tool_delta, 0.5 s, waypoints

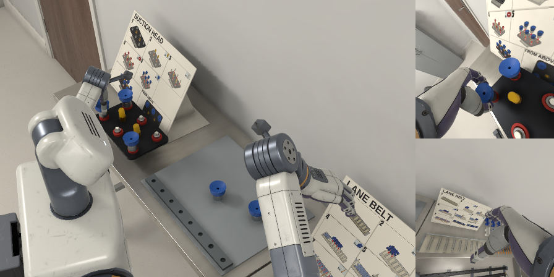R 181 926 737, 0 100 0, 96 0 28, 96, tips 15 -12 123, 21 106 124, 4 106 125, -13 107 122, -28 104 102. L -395 1339 1524, -1 100 -1, 35 -1 -93, 40, tips 14 -19 124, 23 -74 125, 6 -74 125, -10 -43 56, -22 -42 51. Base. Camera 1445, -2 70 71, 100 3 0

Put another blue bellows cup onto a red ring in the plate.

R500499500t500500500 L498501500501501622485t503478495i499510498m500511497r500500500l500500500 B500500500
